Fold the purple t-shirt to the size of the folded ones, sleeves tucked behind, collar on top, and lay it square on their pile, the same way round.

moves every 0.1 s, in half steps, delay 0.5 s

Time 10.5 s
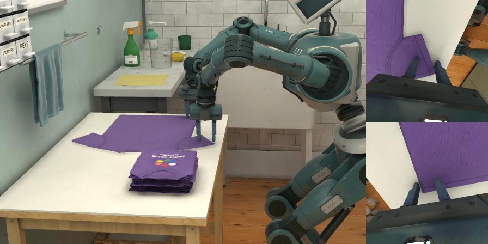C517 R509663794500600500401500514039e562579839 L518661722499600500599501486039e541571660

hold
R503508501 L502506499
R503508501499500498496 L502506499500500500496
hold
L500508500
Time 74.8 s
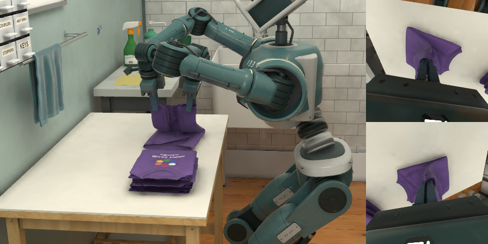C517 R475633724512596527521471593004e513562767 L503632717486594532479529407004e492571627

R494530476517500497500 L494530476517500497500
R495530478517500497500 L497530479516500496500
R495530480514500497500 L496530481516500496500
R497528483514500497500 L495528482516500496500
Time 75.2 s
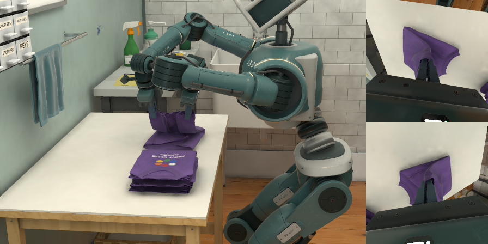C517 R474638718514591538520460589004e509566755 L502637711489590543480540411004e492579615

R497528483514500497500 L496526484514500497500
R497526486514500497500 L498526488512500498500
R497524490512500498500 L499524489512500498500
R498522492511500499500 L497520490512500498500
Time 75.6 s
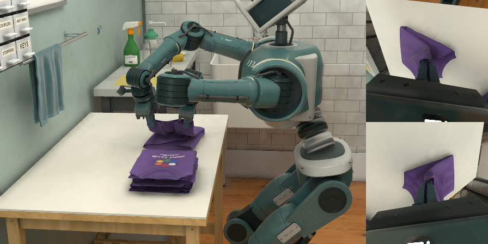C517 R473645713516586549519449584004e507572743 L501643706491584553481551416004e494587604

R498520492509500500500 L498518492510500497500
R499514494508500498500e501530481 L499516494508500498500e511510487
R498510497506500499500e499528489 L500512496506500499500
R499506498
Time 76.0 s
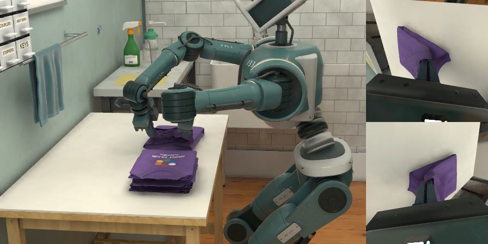C517 R472651709519580557518440578004e506580733 L500649703493578562482560422004e498595595

L500502500
hold
hold
hold
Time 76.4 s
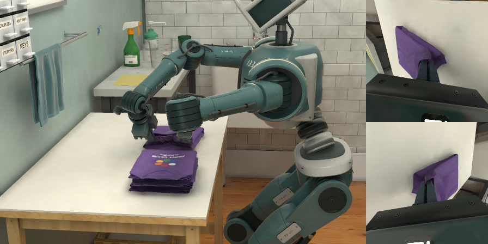C517 R471655708520575563517434573004e506586727 L499653701494574567483566427004e501599590

hold
hold
hold
hold
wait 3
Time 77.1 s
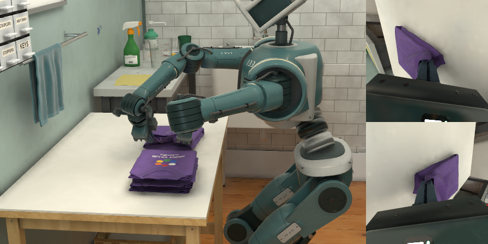C517 R471655707520575564517433573004e506588726 L499654701494573568483567427004e501599590

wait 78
R500504500502500499511 L500502500500500500511
R499506498 L499506498
hold
hold
R500498496496500500500 L500496496498500501500
R499496489493500499500 L499494489494498501500
R497492486489500501500 L497492486491498500500
R496490484489500504500 L496492484489500501500
R496488484486500503500 L495490482486502503500
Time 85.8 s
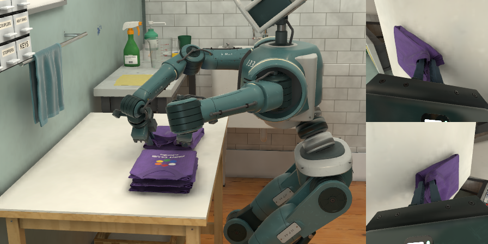C517 R471656707520574564517433572015e506589725 L499655701495573568483567427015e501600590

R496488481486500503500 L496488481484500504500
R496484481484500504500 L496484481484500504500
R496482481483500503500 L496482481484500504500
R495480482481500504500 L495480482481500504500
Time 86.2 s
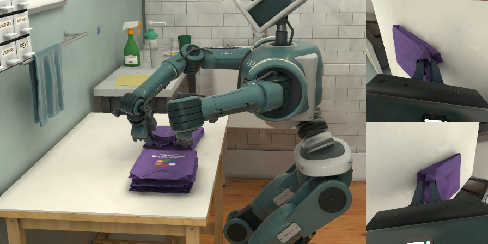C517 R471655705520577561517436575015e506588726 L499654699494575565483564425015e502598589

R496478481481500504500 L496478484481500504500
R497474486482500505500 L497474486482500505500
R499472489484500504500 L499474489482500505500
R499472494484500504500 L498472492483500503500
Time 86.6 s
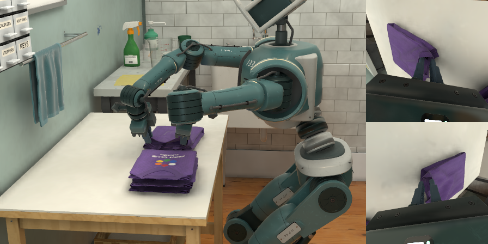C517 R470653702517583552519445581015e506585729 L498651695492582557482555419015e501593590

R498472497483500503500 L498472497485500502500
R499472498485500502500 L497472499486500503500
R501472502488500502500 L498474501486500503500e495462524
R501476502490500503500 L499476503490500503500
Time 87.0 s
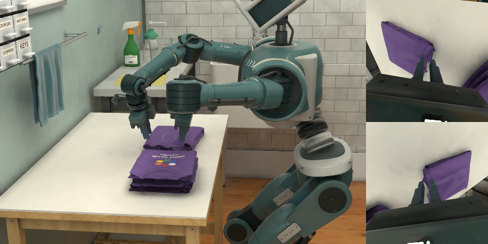C517 R469648698515590541520457588015e506580733 L497646692489588546480543412015e500587592

R502480503492500502500 L502480503492500502500
R501488502 L501488502
hold
hold
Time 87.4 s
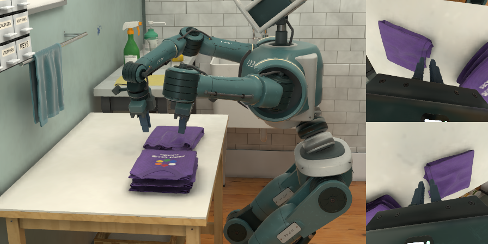C517 R469642697513595530521468592015e506575740 L497640690487593535479532408015e499580597

hold
hold
hold
R498500513496492500504 L500500500498494497504
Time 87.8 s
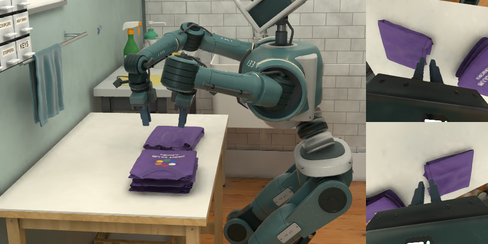C517 R469637698511596524522474594015e506572744 L497636691485594530479526406015e498575600

R496500525494486501509 L500500500499488494508
R495500532494482501500 L500500500501484493500
R496500534494480501504 L502502499500482491504
R495500540492480502500 L502502499500480491500
R496502546492478502504 L498500501500480491505
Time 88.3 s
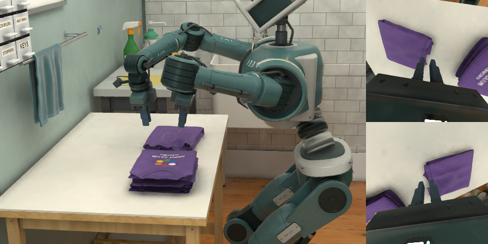C517 R469638698511596524521474594015e506572744 L497636691485594530479527406015e498575600

R499502547492476502500 L496500500499478489500
R500500548492476502504 L495502498499476489504
R500500553492476502500 L493502499499476489500
R502502554492474502504 L488502500500476488504
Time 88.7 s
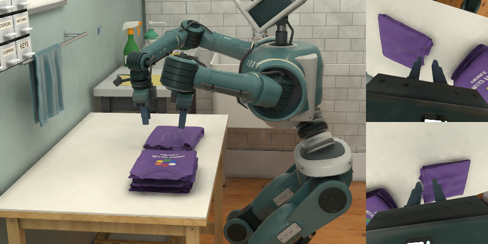C517 R468638705507598521508479597028e507571753 L497636691488595528493527404027e498575601

R502504554489474501500 L485502502499476487500
R504504553489472501504 L480504502499474487504
R506504552490472503500 L480504505499474489500
R508506551490472503504 L475504505499474489504
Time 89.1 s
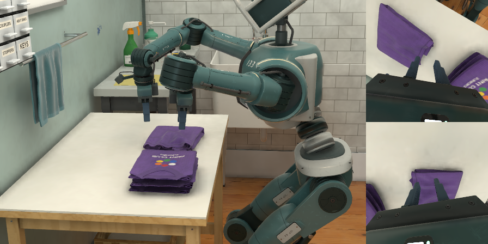C517 R468638715502599515491485599036e509571765 L496636691490596525511526404036e498575602

R507506549489472501500 L472506507499472487500e495500512
R509508545489472501504e531510551 L470508508499472487504
R510508543490470503500 L469508510499472487500
R511508540490470503500 L468510513499474487500
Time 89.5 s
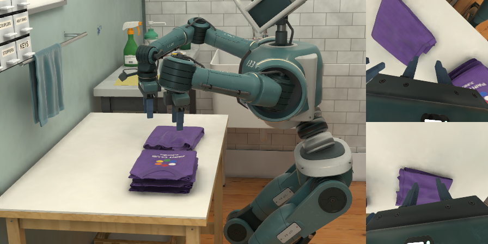C517 R469639726498600508472492596044e514572780 L493637691495597524531524408044e497576603

R512510537491470500500 L468512516500474488500
R511510533489472501500 L466512517500472488500
R510510526490472503500 L470514519499472487500
R511512524490472503500 L471514521498472488500
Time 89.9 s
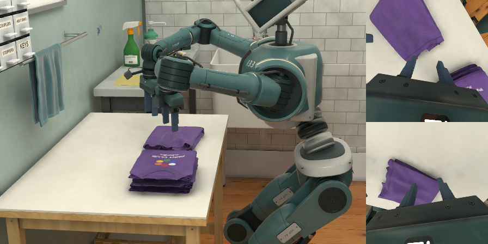C517 R471640736495600499452499588052e521575792 L487638693500597523551520416052e496576606

R511514519489472501500 L474516524499474489500
R511514515489472501500 L475516525500474488500
R509514509492472502500 L478516526500474488500
R509514504492474502500 L481516527499476489500
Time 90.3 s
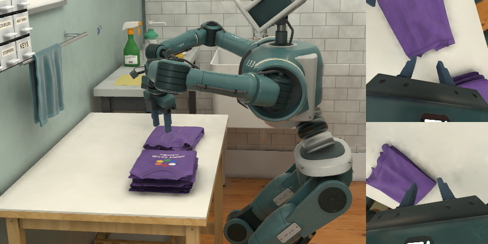C517 R473642744495599490434504575052e527578802 L480641696505597523569514429052e493578610

R508516502491474500500 L485516527499476489500
R507516501491476500500 L487516526499476489500
R505514497492476502500 L490516524501478490500
R506514494492478502500 L492514523501480490500
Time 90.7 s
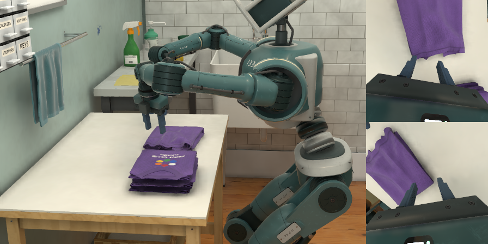C517 R475645748496598482420508560052e533583808 L474644701509597524582506443052e491581616

R505514493492480502500 L496512521500480491500
R502514492492480502500 L496510518500482491500
R501510490494482501500 L498506513501484493500
R501508490494484501500 L499502507499484494500
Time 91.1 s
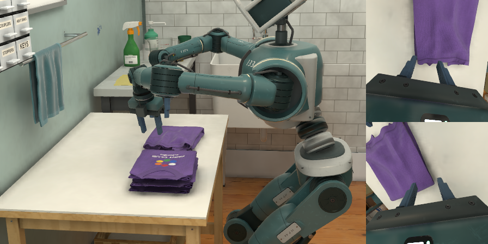C517 R477648748499597475410510543052e535586810 L471648707513596525591498459052e489584622

hold
R500504500
R500502500 L500500500
hold
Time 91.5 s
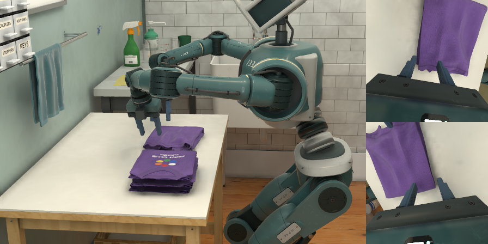C517 R478651746501595469405510528052e535589811 L470650711516595527596492472052e488586627

hold
R500502500 L498504501502500499500
R500506500 L496508500
R498512501502500499500 L494512501
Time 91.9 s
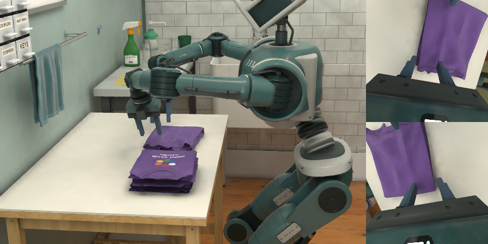C517 R478652745503595467403510522052e535591810 L470650711517595527597489477052e488587627

R498514501e495496496 L494516501
R498518501 L494518501e500502504
R497520499 L496520500
R500520500 L497520502
R500520500 L498522501
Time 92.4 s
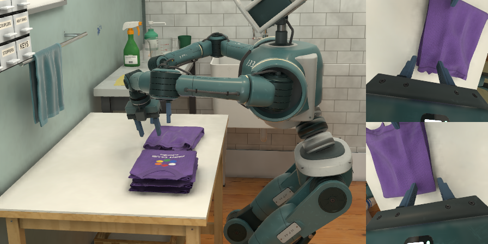C517 R478653745503595468403510522052e534591810 L470651712517594528597489477052e488588627

R500514500 L497514499
R500510500 L499510498
R500506500
L500502500
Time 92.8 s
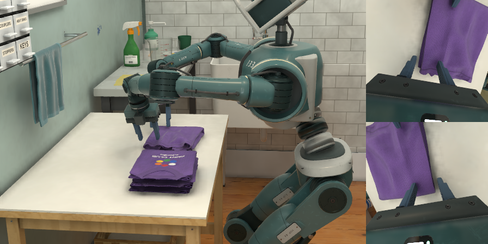C517 R478657745503595468403511523052e534591810 L469655712517594528597489477052e488589628

hold
hold
hold
R499504498 L501504502
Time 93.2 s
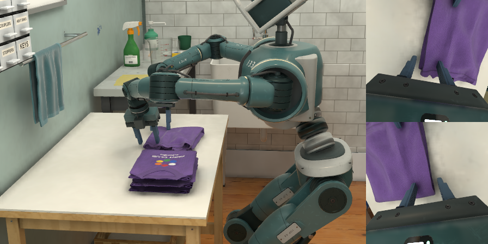C517 R478660745503595468403511523052e533593809 L468658712517594528597489477052e488591629

R501506497 L502506503
R501508497 L501508502
R501508497 L501508502
R499508498 L501508502
R499506498 L501508502
L501508502
R499506498
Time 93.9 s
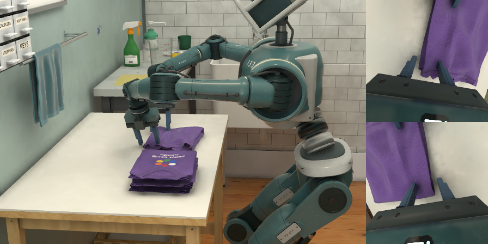C517 R478660745503595468403511523052e533593809 L469659712517594528597489477052e488591629

L501508502500500500500
R500508500
hold
R500506500
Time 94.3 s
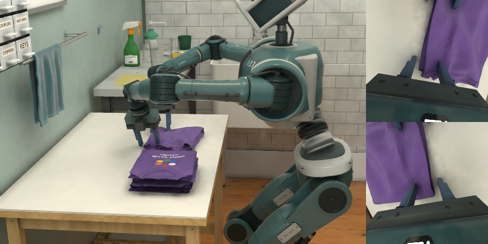C517 R478661745503595468403511522052e533593809 L469660712517594528597489477052e488592629

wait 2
R500506500500500500497 L501508502500500500497
R500506500498500497500
R499506498499500494495 L501506502499500498493
R499506498499500494500
R500508500498500497496 L501506502500500500497
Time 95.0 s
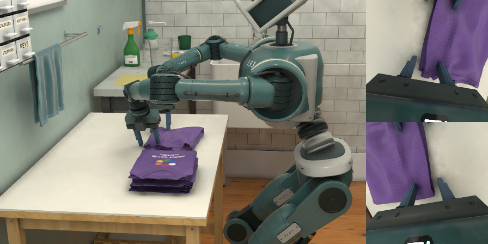C517 R478661745503595468403511522052e533594809 L469660712516594528597490477052e488592629

R500508500499500498500 L501508502502500499500
R498508501499500498496 L500508500501500497495
R500508500501500497500
R498508501501500497496 L500508500499500498497
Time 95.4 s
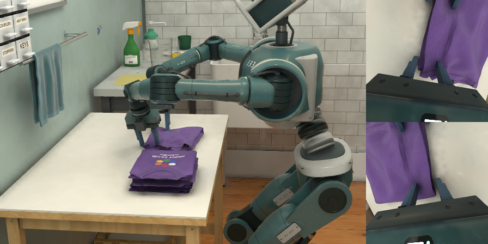C517 R478661744506594467404514522045e532594808 L469660713517595528597489478045e488592630

R498508501501500497500
R498508501498500497496 L498508501499500498496
R498508501498500497500
R500510500500500496496 L498510501499500498496
